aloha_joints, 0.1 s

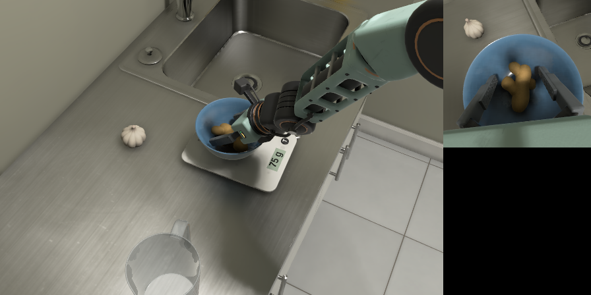R joints -26 56 -3 96 144 17 28, 678 319 64, 54 39 -74, 59 -81 0, 76. Torso joints 267. Camera 39 526 875, 58 -18 -79, -29 -96 0
[-0.450, 0.978, -0.053, 1.673, 2.510, 0.291, 0.482, 0.94, 0.267]

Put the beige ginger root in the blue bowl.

[-0.427, 0.911, -0.023, 1.714, 2.493, 0.260, 0.481, 0.94, 0.267]
